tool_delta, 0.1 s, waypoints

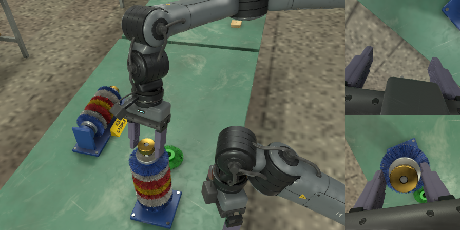R -98 589 539, -11 97 -21, -88 0 47, 58. L 60 661 391, -12 99 -3, -23 0 97, 94. Base. Camera 850, -4 67 74, 100 6 0

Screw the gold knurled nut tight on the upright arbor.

R499500499502478490500 L499499500 B500500500
